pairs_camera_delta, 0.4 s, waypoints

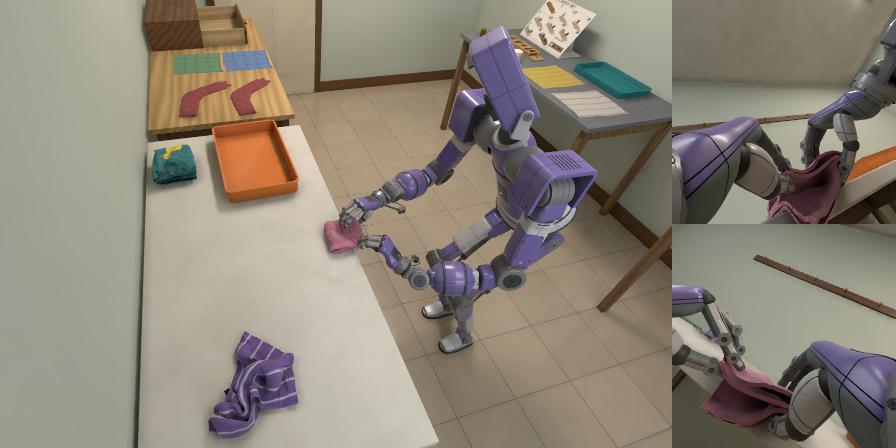R 48 7 1413, -63 77 11, -47 -27 -84, 38, tips 15 20 124, 21 73 125, 4 73 125, -12 74 121. L 94 57 1365, -89 -18 42, 15 76 63, 1, tips 15 -37 126, 22 -52 126, 0 -54 127, -13 -47 121. Base. Camera 1034, 5 -70 -71

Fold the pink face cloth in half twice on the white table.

R: position x=+0 y=+0 z=+0 grip=-1 thumb thumb_x=+0 thumb_y=+0 thumb_z=+0 index index_x=+0 index_y=+0 index_z=+0 middle middle_x=+0 middle_y=+0 middle_z=+0 ring ring_x=+0 ring_y=+0 ring_z=+0 | L: position x=+1 y=+2 z=+3 rotation rx=+0.3 ry=-0.7 rz=+0.1 grip=-1 thumb thumb_x=+4 thumb_y=-38 thumb_z=-18 index index_x=-3 index_y=+22 index_z=-10 middle middle_x=+4 middle_y=+12 middle_z=-6 ring ring_x=+0 ring_y=+0 ring_z=+0
